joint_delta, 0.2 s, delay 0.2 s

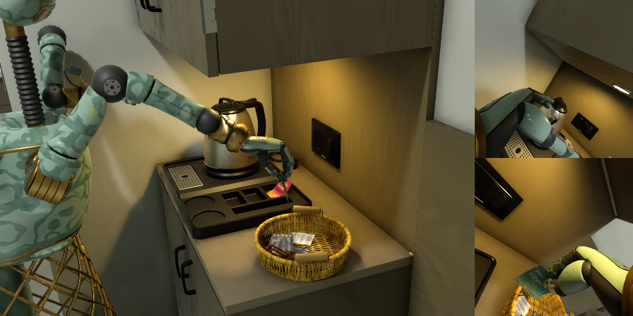R joints 146 0 -1 91 -93 -24 106, 547 -258 143, 31 -21 -93, 83 -41 37, 0, tips 13 31 105, 18 43 106, 3 43 104. L joints 170 16 87 144 89 91 31, 301 27 289, 81 -55 -21, -57 -82 0, 81, tips 13 10 103, 18 -89 104, 3 -89 105. Torso joints 513. Camera 171 -1149 582, 27 89 -38, 95 -32 -6

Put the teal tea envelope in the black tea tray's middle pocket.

R503470591518527520415501t500501500i500498499m500500501 L499499499502499500504500 T501
